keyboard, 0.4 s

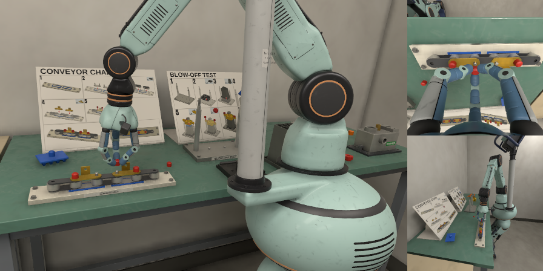R -203 314 713, -6 100 1, -99 -6 11, 10, tips 0 -13 145, 12 7 146, -11 6 146. Base. Camera 394, 2 31 95, 100 -7 0

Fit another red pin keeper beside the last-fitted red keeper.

> f14 s1 x10
